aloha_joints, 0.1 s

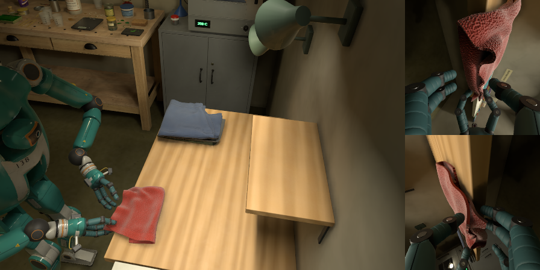R joints 10 36 -36 116 3 -30 -138, 447 -93 812, 78 49 -39, -44 0 -90, 25, tips 0 -21 145, 12 21 146, -12 21 146. L joints 32 39 -70 117 -27 -50 -94, 413 8 810, 79 -48 -39, 44 -1 90, 52, tips 0 35 145, 12 -34 147, -12 -34 147. Torso joints 486. Base. Camera 865 -614 1783, -13 74 -66, 98 20 3
[0.553, 0.678, -1.223, 2.050, -0.477, -0.880, -1.634, 0.41, 0.000, 0.035, 0.145, 0.012, -0.034, 0.147, -0.012, -0.034, 0.147, 0.167, 0.621, -0.631, 2.019, 0.054, -0.525, -2.407, 0.20, 0.000, -0.021, 0.145, 0.012, 0.021, 0.146, -0.012, 0.021, 0.146, 0.486, 0.000, 0.000, 0.000]

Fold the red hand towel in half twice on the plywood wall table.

[0.553, 0.678, -1.223, 2.050, -0.477, -0.880, -1.634, 0.41, 0.000, 0.036, 0.145, 0.012, -0.033, 0.147, -0.012, -0.034, 0.147, 0.163, 0.620, -0.631, 2.022, 0.051, -0.525, -2.407, 0.14, 0.000, -0.015, 0.143, 0.012, 0.015, 0.145, -0.012, 0.017, 0.145, 0.486, 0.000, 0.000, 0.000]
